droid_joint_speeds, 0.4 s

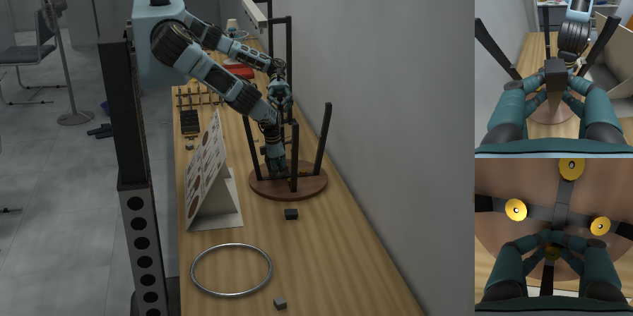R joints 48 -3 -103 49 -126 55 -29, 415 22 43, 9 1 -100, 15 -99 1, 0, tips 19 -9 126, 19 2 121, -19 16 131, -19 -21 131. L joints 43 45 -67 62 -41 74 158, 461 158 251, -13 -92 -38, -99 14 0, 2, tips 19 10 128, 19 -8 129, -19 -17 129, -19 17 130. Torso joints 919. Base. Camera 63 -1725 1025, 10 88 -46, 99 -14 -5

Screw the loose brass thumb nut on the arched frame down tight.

[-0.01, 0.03, -0.02, 0.09, -0.05, 0.00, 0.08, 1.00, 0.000, 0.030, -0.020, 0.000, -0.039, -0.031, 0.000, -0.031, -0.032, 0.000, 0.031, -0.029, 0.00, 0.00, 0.00, 0.01, 0.00, 0.00, 0.00, 1.00, -0.002, -0.003, -0.001, 0.000, 0.004, -0.002, 0.000, 0.002, -0.001, 0.000, -0.002, -0.001, 0.000, 0.000, 0.000, 0.000]
